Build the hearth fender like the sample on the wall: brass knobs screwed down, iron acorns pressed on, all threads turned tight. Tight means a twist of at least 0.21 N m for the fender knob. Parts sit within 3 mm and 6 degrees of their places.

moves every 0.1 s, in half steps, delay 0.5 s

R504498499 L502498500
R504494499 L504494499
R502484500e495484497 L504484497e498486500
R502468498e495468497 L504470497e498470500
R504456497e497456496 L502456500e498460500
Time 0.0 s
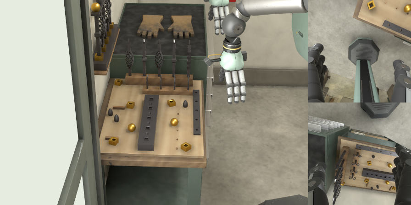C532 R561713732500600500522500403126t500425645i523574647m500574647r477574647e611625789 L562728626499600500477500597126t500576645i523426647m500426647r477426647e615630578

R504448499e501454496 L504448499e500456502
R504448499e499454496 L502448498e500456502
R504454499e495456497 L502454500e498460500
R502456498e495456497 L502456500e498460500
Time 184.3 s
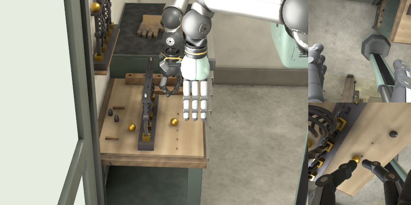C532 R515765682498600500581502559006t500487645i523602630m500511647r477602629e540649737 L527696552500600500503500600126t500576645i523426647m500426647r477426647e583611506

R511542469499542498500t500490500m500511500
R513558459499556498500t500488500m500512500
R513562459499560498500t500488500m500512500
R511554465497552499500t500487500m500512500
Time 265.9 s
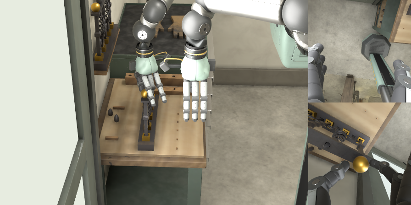C532 R490737636500600500566500425038t500471645i523597634m500527647r477601631e534624686 L527696552500600500503500600126t500576645i523426647m500426647r477426647e583610506

R502498504499388498500e498504496
R502498504500390500500e499504498
R502498504500388500500e499504498
R503498501500390500500e498504496
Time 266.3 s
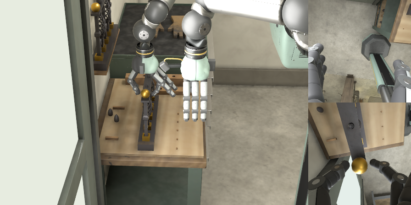C532 R490737636500600500600500501038t500471645i523602630m500527647r477602630e535621684 L527696552500600500503500600126t500576645i523426647m500426647r477426647e583610506

R503498501500390500500e498504496
R503498503499388498500e498504496
R503498503499386498500e499504498
R501498502500386500500e499506498
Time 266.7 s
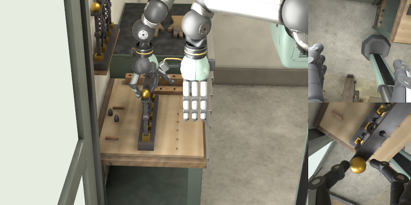C532 R490737637500600500573500568038t500471645i523603629m500527647r477602629e535621683 L526696552500600500503500600126t500576645i523426647m500426647r477426647e583610506

R501500502500386500500
R503498503499386498500
R503496503499406498500
R503498503500452500500
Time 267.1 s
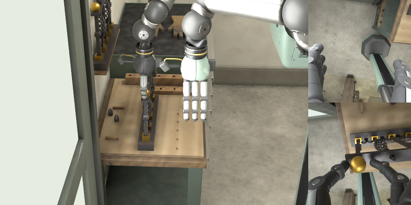C532 R490737637500600501500499600038t500471645i523603629m500527647r477602629e535621683 L527696552500600500503500600126t500576645i523426647m500426647r477426647e583610506

hold
hold
hold
hold
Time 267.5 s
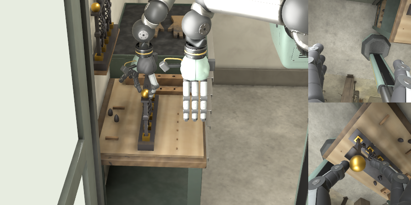C532 R489737637500600500424500565038t500471645i523603629m500527647r477602629e537619681 L526696552500600500503500600126t500576645i523426647m500426647r477426647e583611506

hold
R503502501
hold
hold
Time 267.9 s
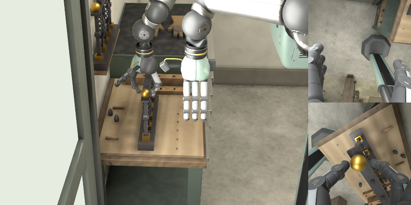C532 R489737637500600501412500548038t500471645i523603629m500527647r477602629e537617680 L527696552500600500503500600126t500576645i523426647m500426647r477426647e583611506

hold
Rt500503500m500496500e493512505
R503498501500504500500t500505500m500494500
R503498501500506500500t500505500m500494500e492514508
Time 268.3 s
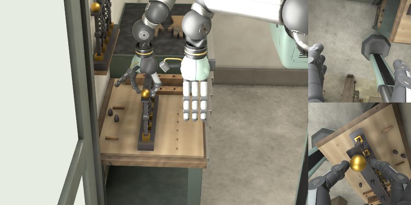C532 R489738637500600500412500548038t500471645i523603629m500527647r477602629e537618680 L527696552500600500503500600126t500576645i523426647m500426647r477426647e583611506

R503498503500506500500t500505500m500494500e492514508
R503500503498506501500t500505500m500494500
R503500501498512501500t500501500m500498500
R503500501500548500500t500512496i500497503m500482493r500498502e487528515
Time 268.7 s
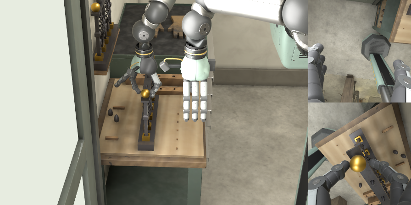C532 R489738637500600500412500548035t500473645i523603629m500525647r477602629e537618680 L527696552500600500503500600126t500576645i523426647m500426647r477426647e583611506

R502498499500586500500t500523490i500495504m500466482r500494505e479550531
R501498502500602500500t500531484i500494505m500457472r500494505e478556536
R501496502499608503500t500530485i500494505r500494505
R502496504501606502500t500530485i500494505m500457473r500494505
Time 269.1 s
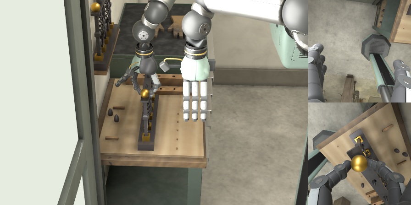C532 R489738637500600500415500553026t500477645i523603629m500520648r477602629e536620682 L527696552500600500503500600126t500576645i523426647m500426647r477426647e583611506

R503494501500608500500i500493505r500493505
R504494500500606500500i500493504r500493505
R504494500499608503500i500493504r500494504e495520504
R503494501499606503500i500493504r500494504
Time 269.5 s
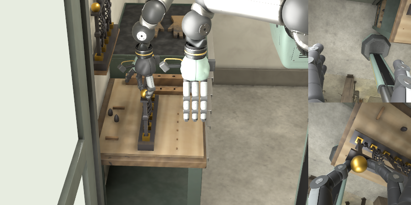C532 R489739637500600500472500596022t500479644i523597634m500518646r477597634e532630690 L526696552500600500503500600126t500576645i523426647m500426647r477426647e583610506

R503494501498606501500i500493504
R503494503498608501500i500493504e496518502
R503494503500608500500i500493503e499506498
R503494503500606500500e500496491
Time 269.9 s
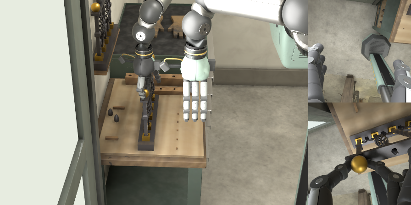C532 R490739637500600501541499591022t500479644i523589639m500518646r477590639e530635692 L527696552500600500503500600126t500576645i523426647m500426647r477426647e583611506

R503494501500608500500e500500496
R503494501499606503500e499504498
R502494504499606503500e500498496
R502494504500592500500
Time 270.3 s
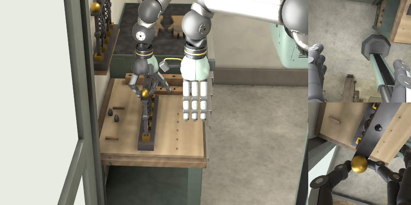C532 R490739637500600500594500535022t500479644i523581643m500518646r477585642e529639694 L526696552500600500503500600126t500576645i523426647m500426647r477426647e583611506

R503494503500576500500e500496491
R503496503501560502500
R503494503501544502500
R503494503500526500500
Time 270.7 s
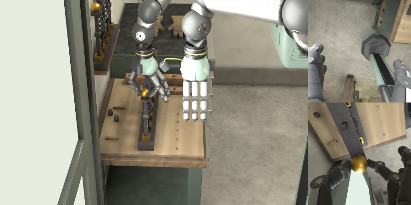C532 R490739636500600500590500456022t500479644i523577645m500518646r477585643e529640694 L527696552500600500503500600126t500576645i523426647m500426647r477426647e583610506

hold
hold
hold
hold
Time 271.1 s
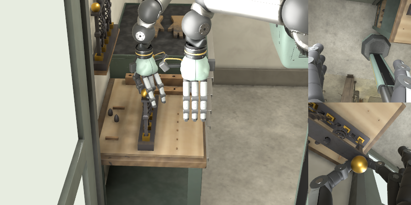C532 R490739636500600500553500415022t500479644i523577645m500518646r477585643e529640694 L527696552500600500503500600126t500576645i523426647m500426647r477426647e583610506

hold
R503492503
R503490503
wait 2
R503492501501522502500e501494493
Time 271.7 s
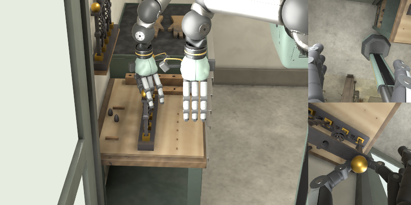C532 R490738636500600500550500413022t500479644i523577645m500518646r477585643e529640694 L526696552500600500503500600126t500576645i523426647m500426647r477426647e583610506

R503492503501542502500e502490495
R503492503501550502500e501494493
R503492501500552500500e500502496
R503492501500552500500e501494493
R503492503500548500500e500494491
R504492500501530502500
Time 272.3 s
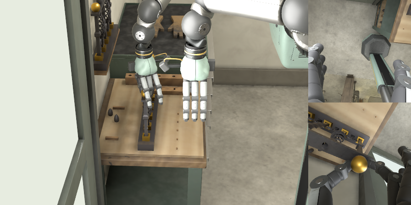C532 R489738636500600500536500407022t500479644i523577645m500518646r477585643e529639694 L526696552500600500503500600126t500576645i523426647m500426647r477426647e583611506

hold
R504492500500502500500
hold
R503492501500504500500
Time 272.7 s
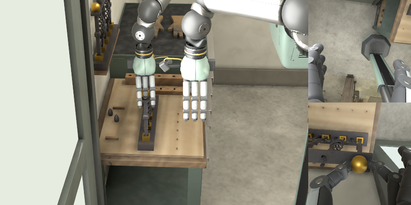C532 R489738637500600500499500400022t500479644i523577645m500518646r477585643e530639693 L526696552500600500503500600126t500576645i523426647m500426647r477426647e583610506

R503492501500520500500
R503492501500538500500
R504492500501546502500e501494493
R504492500501546502500e501490488
